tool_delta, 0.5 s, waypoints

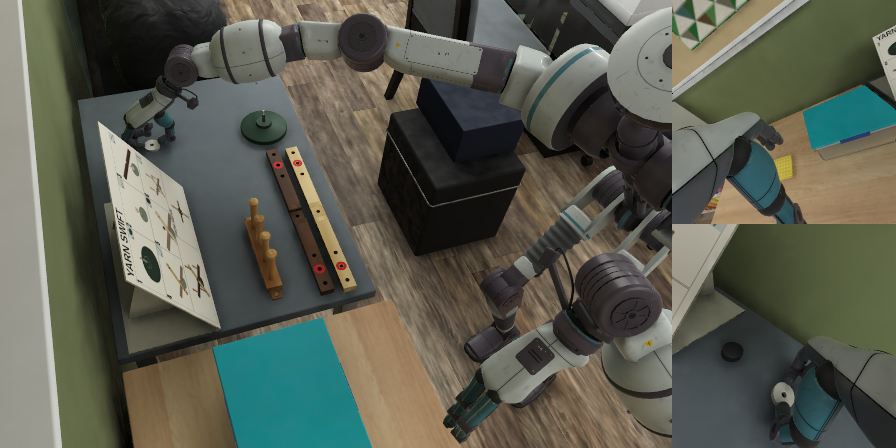R -401 1205 1185, 0 100 1, -94 0 -34, 18, tips 24 30 134, 26 82 136, 9 54 90. L 298 864 366, 0 100 0, 82 0 57, 119, tips 22 14 152, 30 -130 154, 6 -130 154. Base. Camera 1210, 6 78 62, 100 -8 0

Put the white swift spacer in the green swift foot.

R500500501500500500485t500504498i501494498m500500494 L500500500 B500500500
